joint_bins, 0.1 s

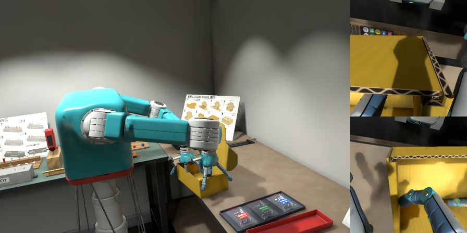R joints 75 50 -86 103 86 -67 13, 428 -163 893, -2 12 -99, 58 81 9, 126, tips 0 -94 109, -10 0 108, 0 46 125, -94 0 109. L joints 69 20 -82 88 69 -75 47, 402 13 829, 3 -6 -100, -81 58 -5, 126, tips 0 90 113, -4 0 112, 0 -100 105, -94 0 110. Torso joints 491. Base. Camera 27 -1158 1461, 26 93 -26, 95 -29 -8

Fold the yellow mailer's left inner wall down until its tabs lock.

128 129 128 129 127 128 129 255 128 128 128 128 128 128 128 128 128 128 128 128 130 129 129 132 127 126 131 255 128 128 128 128 128 128 128 128 128 128 128 128 128 128 128 128
